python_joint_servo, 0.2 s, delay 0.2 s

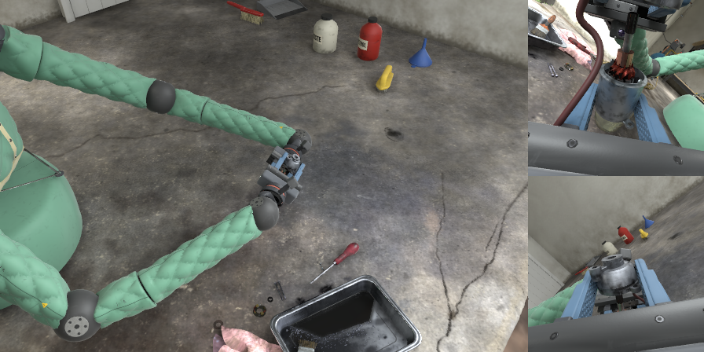R joints 36 13 -33 80 105 -36 -44, 935 75 262, 42 90 6, 82 -35 -45, 47. L joints 54 22 -55 49 -41 95 -73, 882 88 171, -42 -91 -4, -82 36 45, 45. Torso joints 26. Camera 865 -909 1093, -1 75 -67, 100 -1 -2
right.servo_j([0.635, 0.228, -0.582, 1.391, 1.841, -0.627, -0.763])
right.gripper.move(0.047)
left.servo_j([0.937, 0.380, -0.967, 0.857, -0.708, 1.651, -1.271])
left.gripper.move(0.045)
torso.move(0.026)

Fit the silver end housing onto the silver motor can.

right.servo_j([0.629, 0.229, -0.582, 1.398, 1.840, -0.626, -0.763])
right.gripper.move(0.037)
left.servo_j([0.936, 0.379, -0.967, 0.857, -0.707, 1.651, -1.271])
left.gripper.move(0.035)
